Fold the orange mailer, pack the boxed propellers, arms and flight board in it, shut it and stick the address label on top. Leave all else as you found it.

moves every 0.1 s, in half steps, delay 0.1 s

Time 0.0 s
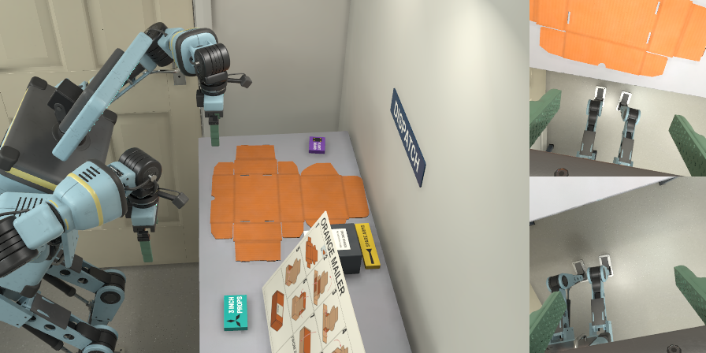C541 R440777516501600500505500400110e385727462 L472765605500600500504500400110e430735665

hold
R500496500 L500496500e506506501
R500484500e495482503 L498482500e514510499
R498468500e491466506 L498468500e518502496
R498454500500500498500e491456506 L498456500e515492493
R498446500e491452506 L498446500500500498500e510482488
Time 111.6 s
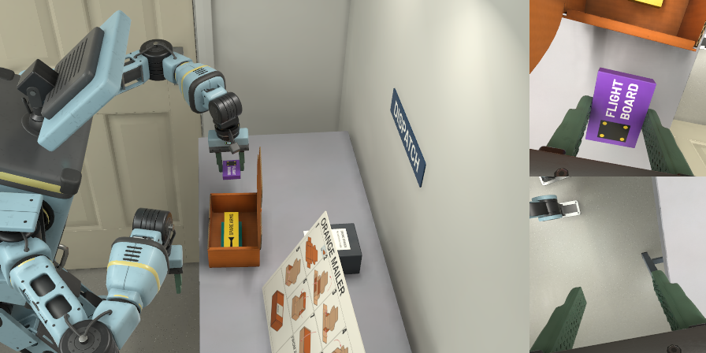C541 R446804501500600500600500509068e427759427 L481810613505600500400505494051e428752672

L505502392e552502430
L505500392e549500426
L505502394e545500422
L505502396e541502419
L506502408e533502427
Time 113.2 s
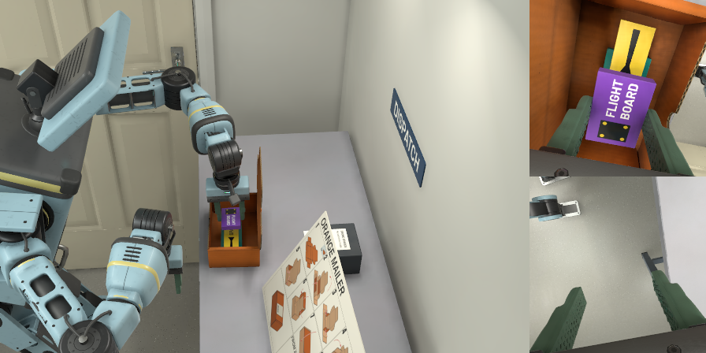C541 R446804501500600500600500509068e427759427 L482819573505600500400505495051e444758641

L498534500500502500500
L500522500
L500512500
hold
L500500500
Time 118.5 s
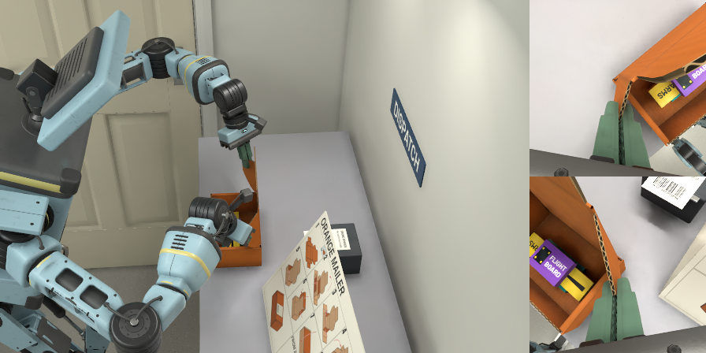C541 R493800541543581540572496431002e444773449 L492796604526595483435504424002e428749672

R474506526507572489500 L480504480493428485500
R477508528509572487500e530522573 L482506478491428485500
R479510528512572483500e531520585 L482508476490430481500
R481512528514570479500e524530594 L482510476488432477500
R482520523513554469500e509540577 L479520482489446467500
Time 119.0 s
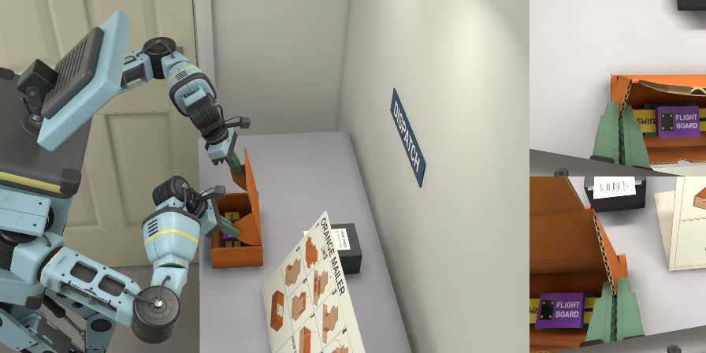C541 R487802549572569508511499401002e451780469 L487797598547588500498502400002e430749669

R481530510510528453500e495542540 L475530490494472453500e500518500
R478536500505508444500e487544511 L468534495499490444500e495530506
R480534494499496446500e482540496 L470536497505500446500e498546504
R484530495494490453500 L476532500506506454500e498546500
R492516497494494473500 L488520501504504472500e498530500
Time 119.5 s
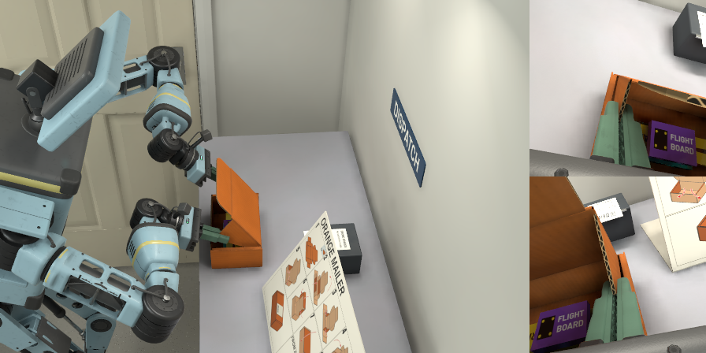C541 R482811549596529504504502400002e448791472 L480805597582558505508497400002e430758670

R498504500497498492500
hold
hold
L500502500502500500540
L500502502502500500540
L500502500500500500540
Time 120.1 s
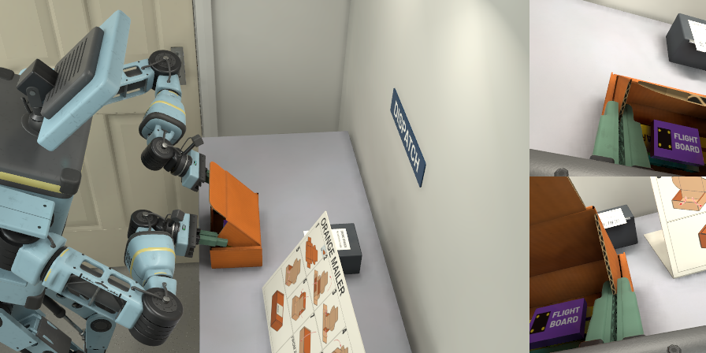C541 R482812549596526505505500400002e447791472 L479806597583555505507498400010e430759670

L502500500500500500540
L502500502500500500528
hold
hold
hold
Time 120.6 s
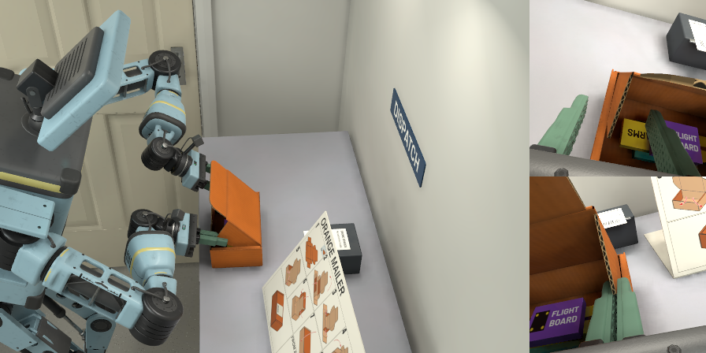C541 R482812549596526505505500400002e448791472 L479806597584555505507497400060e429760670

L494496499
L470480497502500500500
L452462502505504507500
L458458518518520528500
L473458534528538545500e447416556
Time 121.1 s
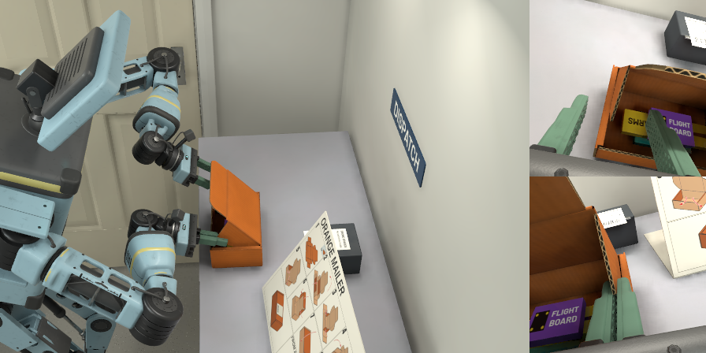C541 R482812549596526505505500400002e448791472 L471800599579562503500505400060e427754673

L482454541527552536500e422426569
L489454539524562522500e412452567
L496452522527562516500e438462543
L506446499529560517500e479454506
L514444477532558523500
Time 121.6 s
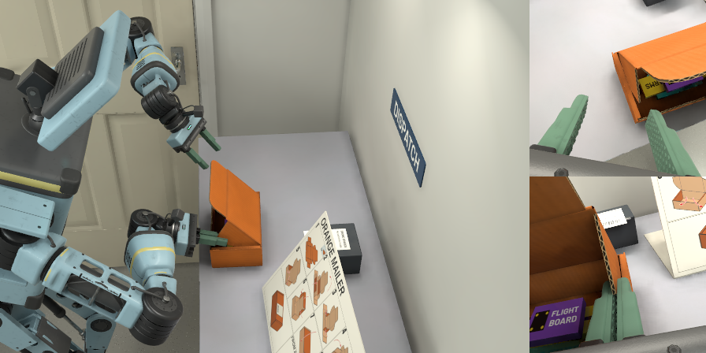C541 R482811549596526505505500400002e448791472 L469787605558580486446524419060e410738685

L519444468534556527500
L522444460536556529500
L522450452536556529500
L528472434530550527500
L537498421524542522500e574480394
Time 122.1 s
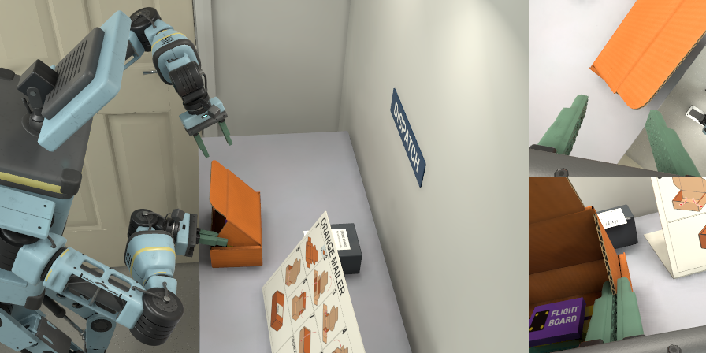C541 R482811549596526505505500400002e448791472 L475773593528596491409523466060e426725667

L542514415521536518500e568490388
L539520417519530514500e558498389
L522526436513522511500
R500500500 L502528458507514507500
L486540481503506506500
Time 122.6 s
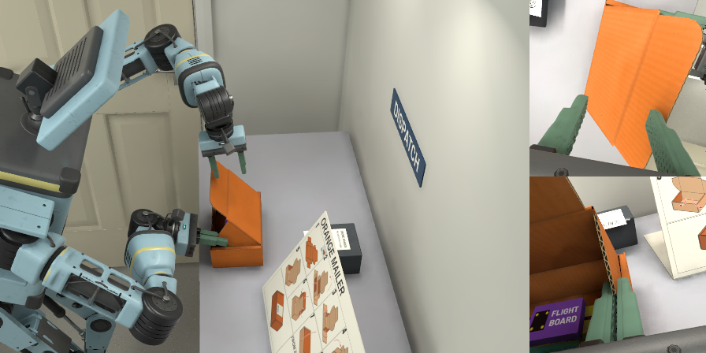C541 R482812549596526505505500400002e447790472 L482779573513599501401513494060e439726642

L476540494501502506500
L478546498499500510500
L486552501499500514500
L496554502498500518500
L504552502498498520500e511528489
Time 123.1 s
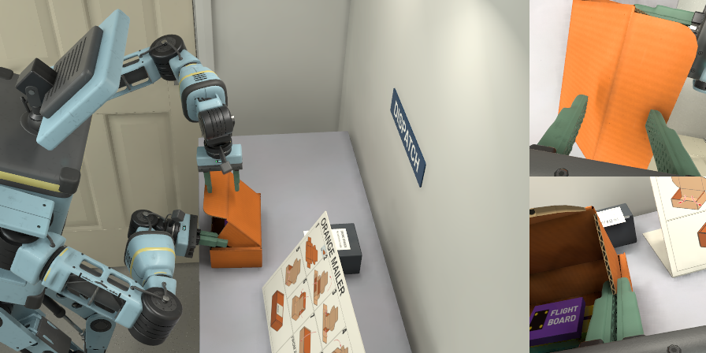C541 R482812549596527504504499400002e447790472 L478792572498600500400498495060e442733641

L510544501498498520500e512526483
L514534501498500518500
L512522501499500510500
hold
hold
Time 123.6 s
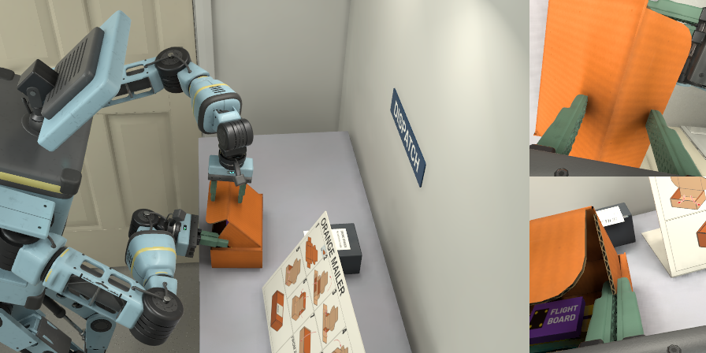C541 R482812549596527503504499400002e448791472 L479797572487599500401487495060e444738637

hold
L510510501499502484460
L518512502501506468460
L520512500502506458465
L520510498500504454500
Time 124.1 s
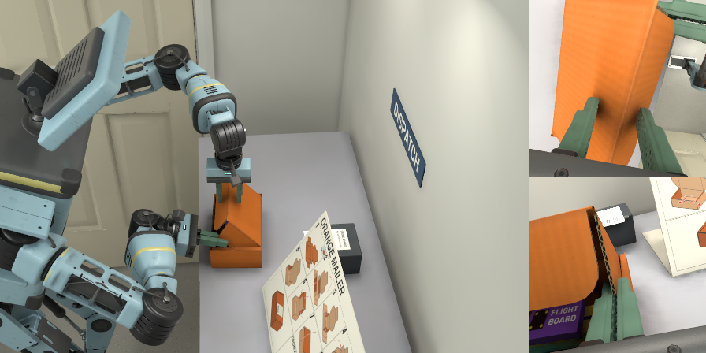C541 R482812549596527504504500400002e447791472 L483799573508600501400508498025e443736640

L516510499500504454500
L518510500500502452500e490486519
L518510500500502458500e493488511
L516508499499502466500e495492508
L512504501498500480500
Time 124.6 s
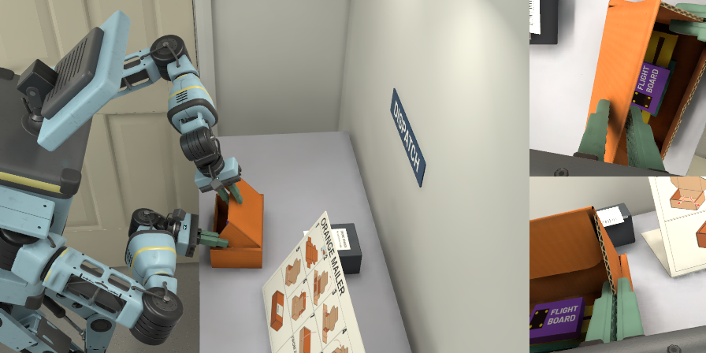C541 R482812549596527503503499400002e448791473 L487801572547588500412547500018e441732644

hold
hold
hold
hold
R500500500500500500500 L500500500500500500500
hold
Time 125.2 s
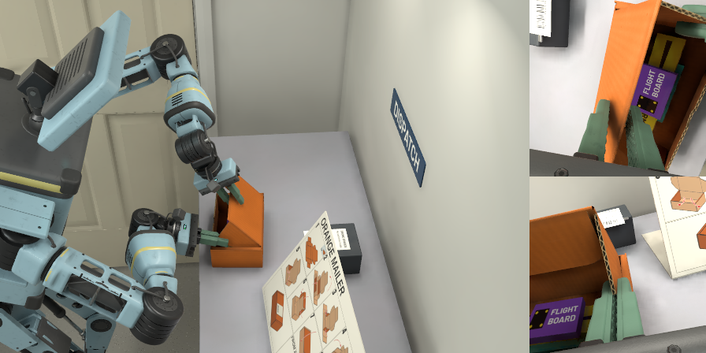C541 R482812549596527503503499400002e448791473 L487801572548588500412548500018e441732644

hold
hold
hold
R499502514 L499500514
R497502530500496500500 L497500530500498500500
R496502548500494500500 L494500550500496500500
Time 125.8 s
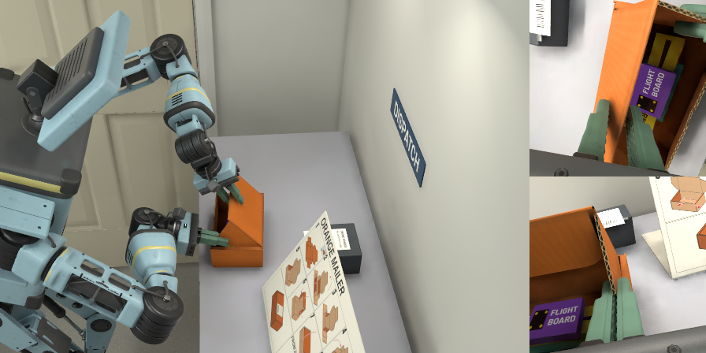C541 R482812551596527503503499400002e448791476 L486801574548588500412548500018e440732647

R495500562502494498500e508504551 L493498562500494500500
R494500570502494498500e507502561 L492498570500494500500
R496500570502494500500e503504560 L492498572500496498500
R497502562502494500500e500504550 L493500562500496498500
R496502548 L492500549500496500500
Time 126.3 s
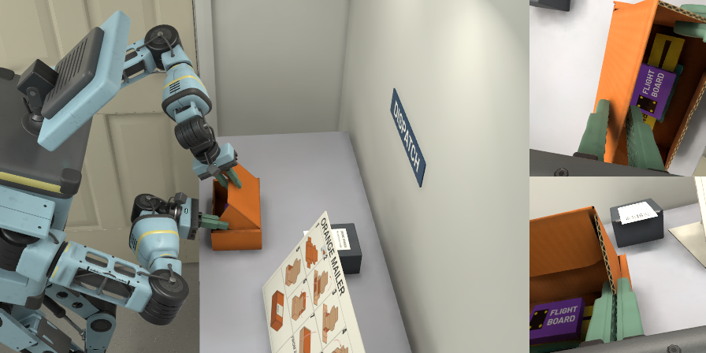C541 R481812568596527508508499400002e449793491 L484801592548588502412548496018e432733662

R497500532500496500500 L495498532
R498500518 L498500518500498500500
L499500508
R500500502
hold
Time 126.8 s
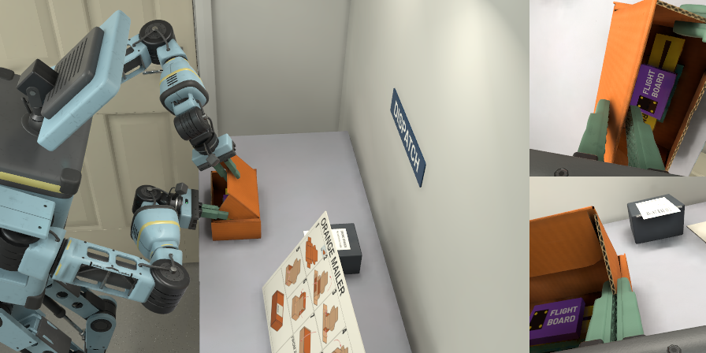C541 R481812574596527510510499401002e449793495 L483801598548588503412548494018e429733666

hold
R500502500502500498524
hold
hold
R500498500500500500500
R484494499
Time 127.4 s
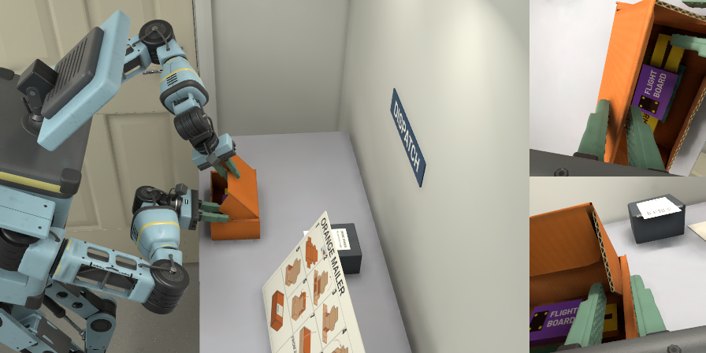C541 R481812574596526510510499401026e449793495 L483800598548588503412548494018e429733666

R454486494
R444480479492498499500e502496502
R458478456480498496500
R473476441470498493500e491518463
R483474424461498493500e463560437 L492512499503500484500
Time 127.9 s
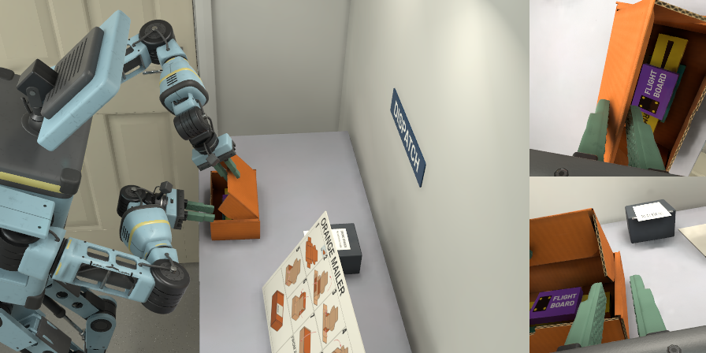C541 R470807568596526509512489401026e448794492 L483800598548588503412548494018e429733666

R492474409451496490500e455562420 L484524499505500464500
R521482416441496487500e467532421 L478536498504500456500
R554494438433496486500e480510432 L478540498504500452500
R581506467435494486500e492494453 L484540497504500452500
R593518490441494489500 L486538497504502456500
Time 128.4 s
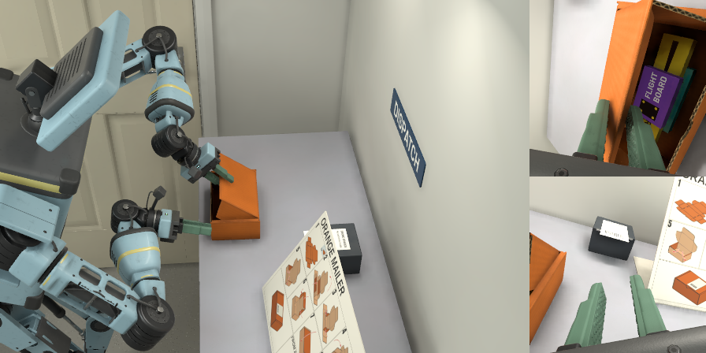C541 R476803548598518501512440421026e441802473 L479807598576565506435576496019e433743664

R598520503443494489500 L490526497502502472500
R600520507445494489500
R600522507447496489500e527458510 L498504500500500498500
R598524507447494489500e528458519
R598522507445494491500e524464522 L500502500
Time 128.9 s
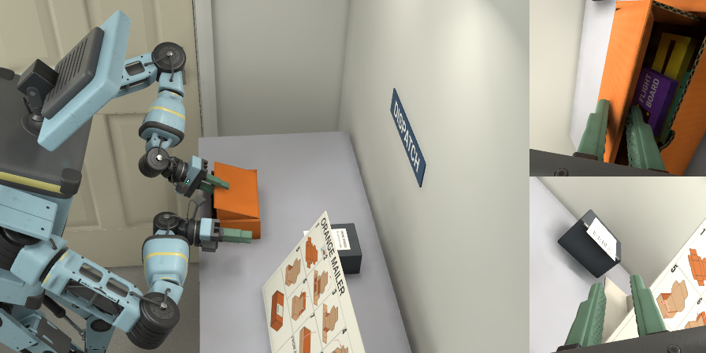C541 R503809549600507498506407464026e448792474 L477811597586550507450586497019e435749662

R596524508447494491500e520472528
R584526507461496493500e515482529
R568530504476498496500e508492529
R540522502488498499500
R514508503
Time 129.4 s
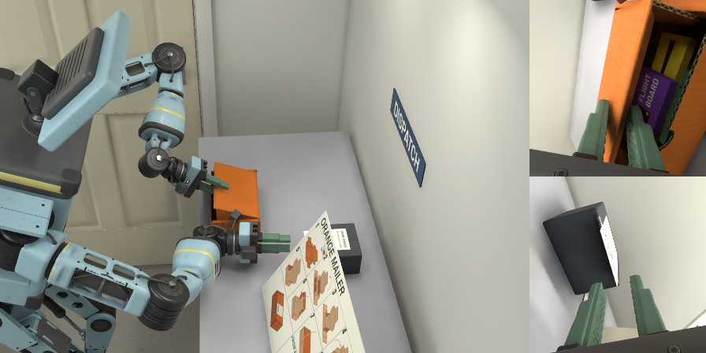C541 R526815550600500500500400501026e451788481 L477811597586550507450586497019e435749662

hold
hold
R514500501 L494506499499500514525
R528500502502498500500 L490508499498498528500e493476509
R532498505 L488506501495498534500e489468511
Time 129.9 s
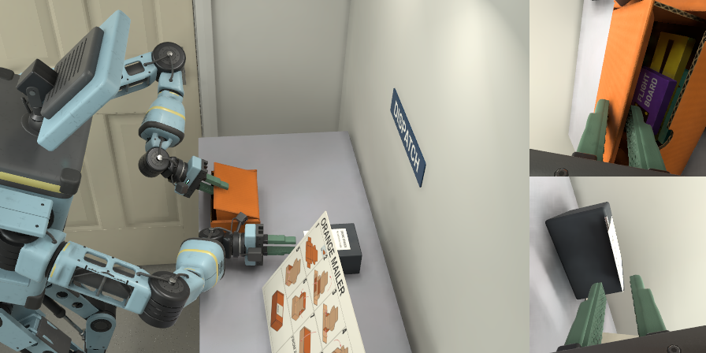C541 R528816551600500501500400501026e451788482 L476812597582556507444583496033e434746663

R532498505 L488506501495498536500
R530500505 L486504501497498536500
R526502504502498500500 L486502501497500536500
R514500503 L486500499497500536500
L486500499497500536500
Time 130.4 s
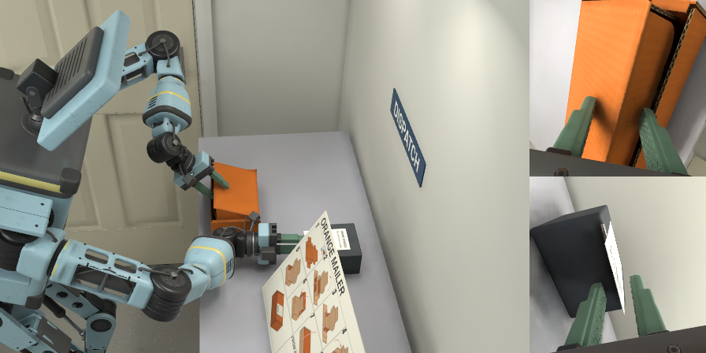C541 R536816552600500502500400499026e451787486 L473813597559580505420559493044e431739666

R500500498 L488502499497500536500
R500500498 L490504499497498536500
L490506499497498536500e503490494
L490508499497500536500
L492512501497500536500
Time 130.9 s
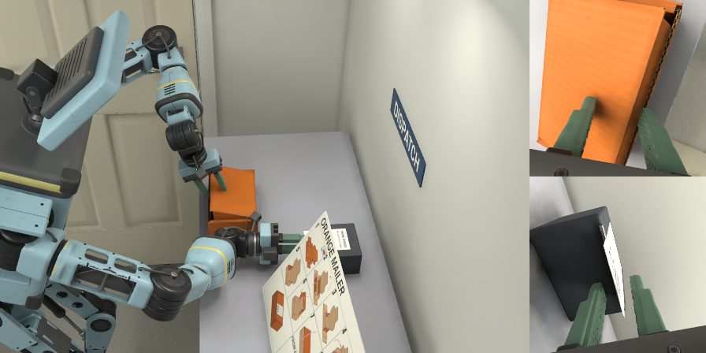C541 R536816552600500502500400499026e452787485 L470813597529596503405529492044e431737665

L496516502497500534500
L498522500497500532500
L498524500498500528500
L498516500499500516500
L500502502
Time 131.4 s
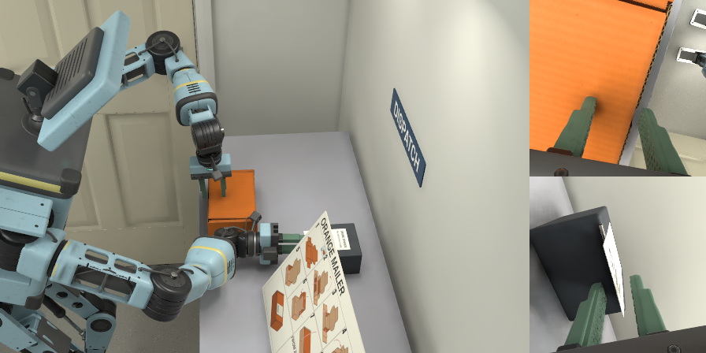C541 R536816552600500502500400499026e452787485 L469817597501600499400501491044e434741663

L502474504
L507446511e487472511
L525442532494500499500e478472522
L543454556490500499500
L552466569488500499500
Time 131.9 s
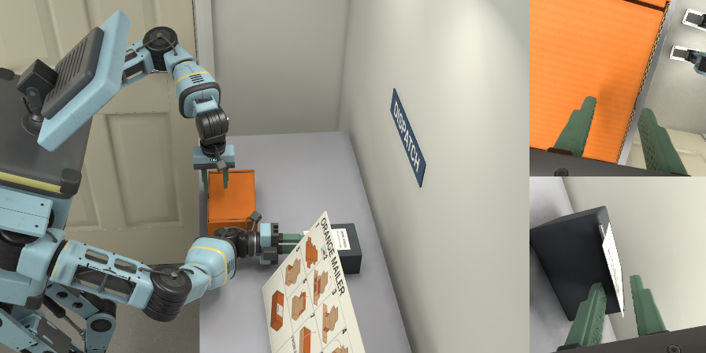C541 R536816552600500502500400499026e452787485 L473807602500600497400500492044e429737668

L554468571486500499500
L549474563488500499500
L538480550492500499500
L522490528
hold
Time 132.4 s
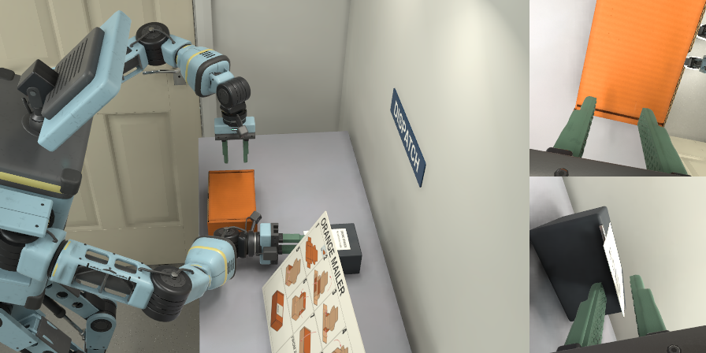C541 R536816552600500502500400499026e452787485 L485799618501599486400500492044e425739674

hold
hold
R500500500500500500474
hold
hold
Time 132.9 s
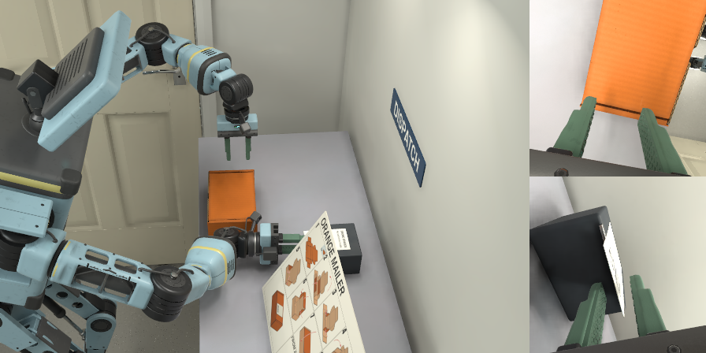C541 R536816552600500502500400499015e452787485 L486799618501599486400500492044e425739674

hold
hold
hold
hold
hold
R502488500
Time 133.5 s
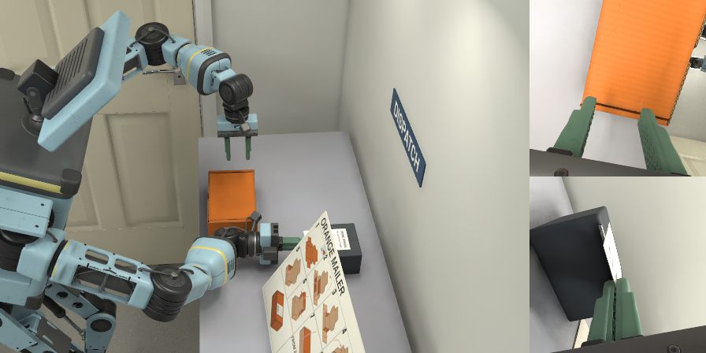C541 R536816552600500502500400499000e452787485 L486799618501599486400500492044e425739674

R504474500
R510460501
R514452501e510470497
R512446501e510466495
R508448503e508470495
